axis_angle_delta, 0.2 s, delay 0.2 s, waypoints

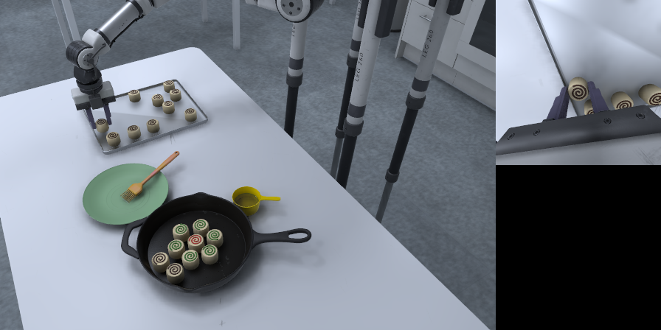R 784 -226 793, 1 1 -100, -100 8 -1, 36. Base. Camera 921 905 1590, -37 -63 -68, -87 50 0

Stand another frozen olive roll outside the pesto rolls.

position: -0.2 5.8 6.1; rotation: -0.34 0.90 -0.26 0.5; gripper: 3.6
base: 0.0 0.0 0.0
